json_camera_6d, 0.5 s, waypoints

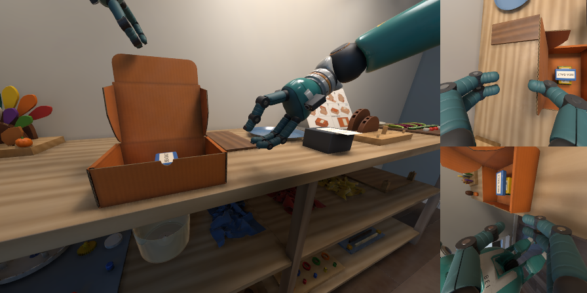R 75 -28 310, -79 61 2, 52 65 56, 29, tips 0 -23 145, 12 22 146, -12 23 146. L -210 -268 394, 34 66 67, 33 58 -74, 42, tips 0 30 129, 12 -29 130, -12 -29 130. Base. Head 0 17. Camera 1078, 0 -96 -30
{"right": {"position": [0.075, -0.028, 0.310], "rotation": [-0.328, -0.452, 0.829, 0.520, 0.646, 0.558], "gripper": 0.029, "thumb": [0.000, -0.023, 0.145], "index": [0.012, 0.022, 0.146], "middle": [-0.012, 0.023, 0.146]}, "left": {"position": [-0.210, -0.268, 0.394], "rotation": [0.879, -0.476, 0.019, 0.332, 0.583, -0.742], "gripper": 0.042, "thumb": [0.000, 0.030, 0.129], "index": [0.012, -0.029, 0.130], "middle": [-0.012, -0.029, 0.130]}, "base": [0.000, 0.000, 0.000], "head": [-0.002, 0.300]}

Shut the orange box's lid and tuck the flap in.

{"right": {"position": [0.023, -0.007, 0.323], "rotation": [-0.345, -0.466, 0.815, 0.467, 0.668, 0.580], "gripper": 0.029, "thumb": [0.000, -0.023, 0.145], "index": [0.012, 0.023, 0.146], "middle": [-0.012, 0.023, 0.146]}, "left": {"position": [-0.174, -0.266, 0.415], "rotation": [0.878, -0.478, 0.019, 0.335, 0.586, -0.738], "gripper": 0.043, "thumb": [0.000, 0.030, 0.129], "index": [0.012, -0.030, 0.130], "middle": [-0.012, -0.030, 0.130]}, "base": [0.000, 0.000, 0.000], "head": [0.001, 0.301]}
